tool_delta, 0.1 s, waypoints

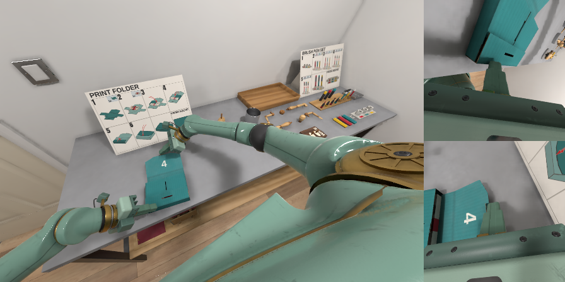R -233 538 394, -76 62 -22, -32 -6 95, 0. L -211 536 147, 61 69 38, 56 -72 41, 0. Base. Camera 582, 0 76 65, 100 0 0

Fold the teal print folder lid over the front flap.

R524478479500501498500 L499497502501500500500 B500501500
